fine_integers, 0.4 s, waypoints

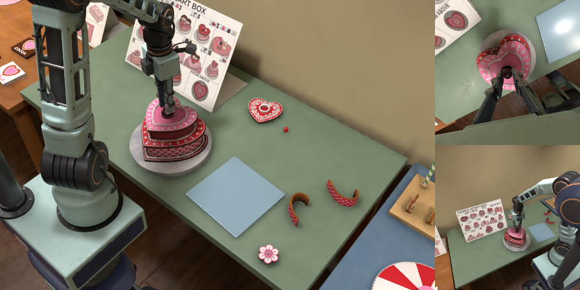R 389 111 177, 0 -1 -100, -28 -96 1, 25. Base. Camera -253 -627 1074, 51 44 -74, 65 -76 -1
38915,11082,17712,31027,-4471,-59,2450,0,0,0

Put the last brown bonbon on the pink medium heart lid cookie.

38895,11104,16867,31028,-4465,-50,2423,-4,14,0
